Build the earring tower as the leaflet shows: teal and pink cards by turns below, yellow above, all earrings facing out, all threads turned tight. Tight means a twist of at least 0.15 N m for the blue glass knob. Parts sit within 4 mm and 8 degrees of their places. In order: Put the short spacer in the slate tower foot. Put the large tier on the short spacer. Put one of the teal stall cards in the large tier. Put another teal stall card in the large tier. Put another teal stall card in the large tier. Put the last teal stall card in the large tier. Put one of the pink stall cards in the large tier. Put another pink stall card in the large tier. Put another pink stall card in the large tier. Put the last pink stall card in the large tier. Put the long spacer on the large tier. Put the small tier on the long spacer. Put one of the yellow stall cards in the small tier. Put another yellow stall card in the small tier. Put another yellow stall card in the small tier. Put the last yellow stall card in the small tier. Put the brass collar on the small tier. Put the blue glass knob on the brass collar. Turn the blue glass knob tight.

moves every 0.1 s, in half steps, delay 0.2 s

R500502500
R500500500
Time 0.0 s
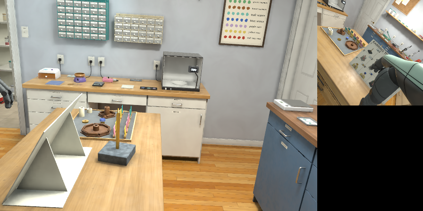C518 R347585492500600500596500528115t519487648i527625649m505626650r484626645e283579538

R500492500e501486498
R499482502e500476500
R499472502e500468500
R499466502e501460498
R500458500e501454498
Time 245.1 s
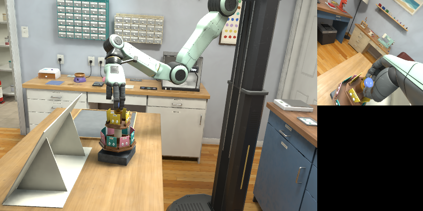C518 R463587519499600500519500402027t519532649i531578650m508579650r487548580e526563580

R500500500500584500500t501505499i499495499m500498499
R502500501500582500500t502510498i499493499m499496498r500500497
R499500502499580502500t501513497i499492498m499494497r500500496
R499500502501578503500
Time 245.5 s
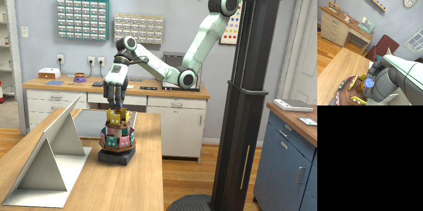C518 R464587519500600500465500406025t519532648i531576650m509577650r487548579e535569583

R500500500501578503500i499493498r500500497
R500500500501578503500r500500497
R500500500502578501500r500500497
R500500500502576501500r500501497
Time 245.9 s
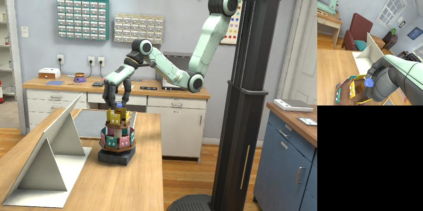C518 R464587519500600500418500443023t519533648i531575650m508576650r487548575e546573582

R500500500502576501500i499492498r500501497
R500500500500578500500
R500500500500578500500t501509498i499494498r500501498
R500500500502558501500t501504499i499498499m500498499r500500499
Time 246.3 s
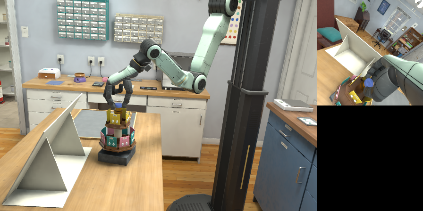C518 R464587519500600500400500499023t519533648i531575650m508576650r487549571e548573576

R500500500503530499500t501500500i500501500m500501500r500500501
Rt501500500i500501500
Rt501500500i500501500m500501500
R500500500500472500500t500499500i500501500m500501500
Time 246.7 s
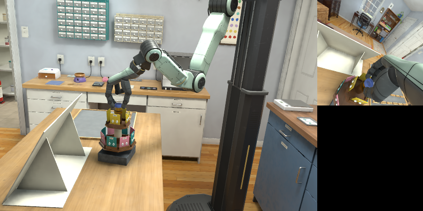C518 R463587519499600500406499535025t518532648i531576650m508577650r487549570e546569569

R500500500500436500500t500498500i500503500m500502500
R500500500500422500500t500494500i500507500m500507500r500499502
R502500501500422500500i499507500r500499505
R499500502498422499500t501497500r500499506
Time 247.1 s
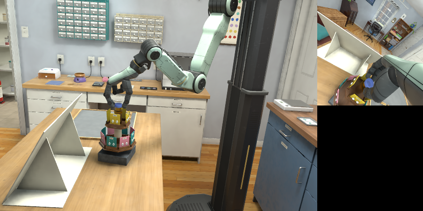C518 R463587519500600501400500505029t519530648i532578650m508579650r487550571e547571573

R499500502498422499500t501501500m500501500r500500505
R500500500498424499500r500500504
R500500500498424499500
R499498502498424499500
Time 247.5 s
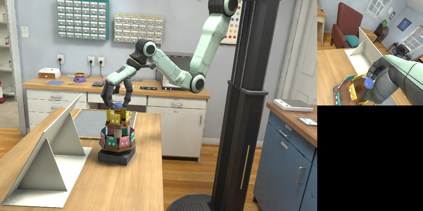C518 R464587519500600501415500448038t519527648i531584650m508584650r487548578e547574581

R499498502498422499500
R500500500498420499500
R498500499498418499500t500502500i500497500m500498500
R500500500499414497500t500504500i500495500m500495500
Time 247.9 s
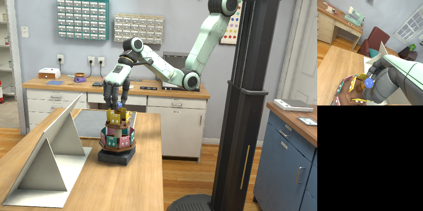C518 R464587519499600501459501409037t519528648i531584650m508584650r487548579e540571583

R499498502499420497500t500504500i500494500
R499496502498454499500t500504500i500494500m500495500
R500498500498494499500t500503500i500494500m500495500
R502500501500540500500t500499500i500499500m500495500
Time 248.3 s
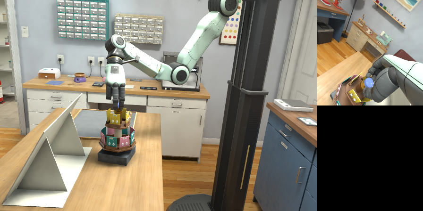C518 R463588519499600500517501401029t520532648i531579650m508580650r487548579e527564580

R502500501500574500500m500495500
R502500501500584500500t500502500i500497499m501500500
R500500500500582500500t501507499i500494499m500498499r500500499
R500502500499580502500t501511498i499493498m500495497r500500496
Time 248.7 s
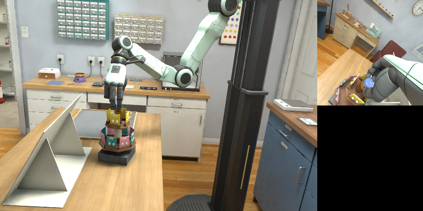C518 R464587519500600500481500402027t519531649i531577650m508576651r487548579e532567582

R499500502499580502500t501512497i499493498m499494497
R500500500502578501500m500494498r500500496
R500500500502576501500r500500497
R500500500501576503500r500500497
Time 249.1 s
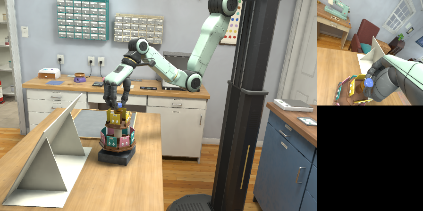C518 R464587519500600500427500432023t519533648i531575650m508576650r487548576e544573583

R500500500501578503500t502511498r500501497
R500500500502578501500
R500500500502578501500r500501497
R500500500500578500500t502510498m499495498
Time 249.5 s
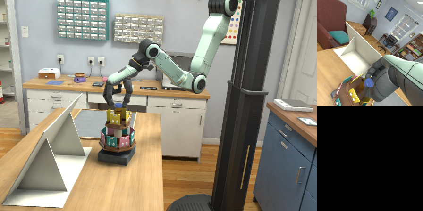C518 R463587519500600500403499477023t519533648i531575650m508576650r487549572e549573579

R500500500500556500500t501504499i499498499m500498499r500500499
R501500498503530499500t500500499i500501500m500501500r500500502
R500500500503512499500t500499500
R500500500i500501500m500501500
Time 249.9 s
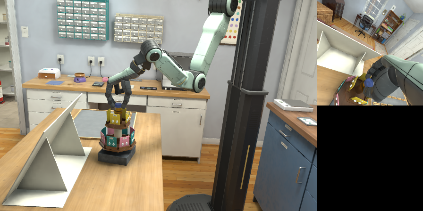C518 R463587519499600499406499533024t519532649i531575650m508576650r487550570e546570570

Rt500499500i500501500m500501500
Rt501498500i500503500m500503500
Rt501494500i500507500m500507500r500499502
Rt501496500m500506500r500499505
Rt500499500r500499506
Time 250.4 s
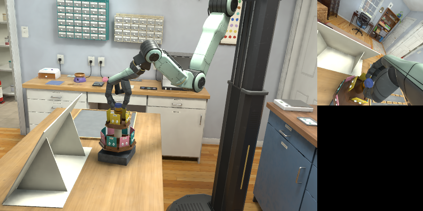C518 R463587519499600500407499536028t519530648i531577650m508578650r487550572e546569568

Ri499502500r500500505
Rr500500503
Rt500501500
Rr500500501
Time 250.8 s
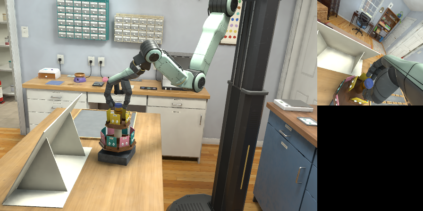C518 R463587519499600500407499536038t519527648i531584650m508584650r487548578e546569568

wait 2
R500500500500464500500
R500500500499428497500
R501500503498420499500
R499500504499422502500
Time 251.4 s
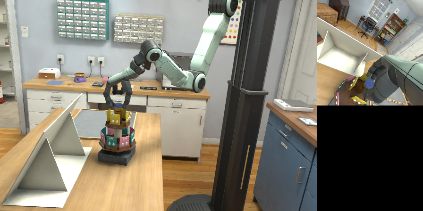C518 R464588518500600501401500517037t519528648i530584650m508584650r487549580e547570570

R501500503500424500500
R500500500498424499500
R498500499498424499500
R499502502498424499500
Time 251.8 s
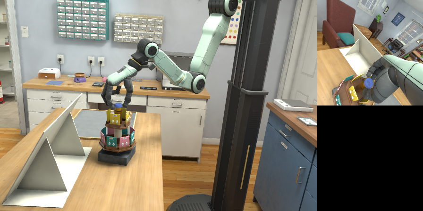C518 R464587519500600501409500458037t519528648i530584650m508584650r487549580e548573579

R501500503498424499500
R501498503498422499500
R499500502498418499500
R497500501498416499500t500503500i500497500m500496500
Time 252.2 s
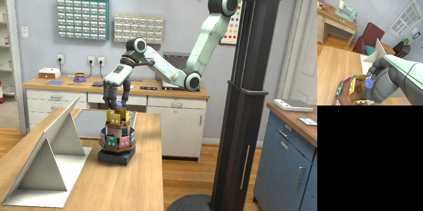C518 R464587519500600501448501415037t519528648i530584650m508584650r487549580e542572583

R497500501498414499500t500504500i500495500m500494500
R499498502499428497500t500504500i500495500
R501498503501462498500t500504500i500495500m500494500
R502498501500502500500t500504500i500495500m500494500
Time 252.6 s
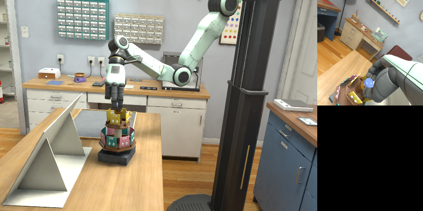C518 R463588518499600500502500400032t520530649i530582650m508581650r487549580e529566581

R503500499500548500500t500499500i500498500m500494500
R502500501500578500500t500503499m500499499
R502500501500584500500t501508498i500497499m500498498r500500497
R502502501500582500500t502513497i499496498m499495497r500500496
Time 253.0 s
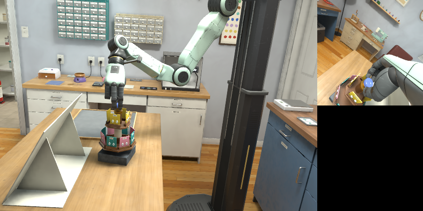C518 R463587519500600501494501400026t519531649i531577650m508575651r487549580e529566581

R500500500499580502500
R500500500499578502500i499495499m499493498r500500497
R501500498501578503500r500500497
R499500497502578501500m500494498r500500497
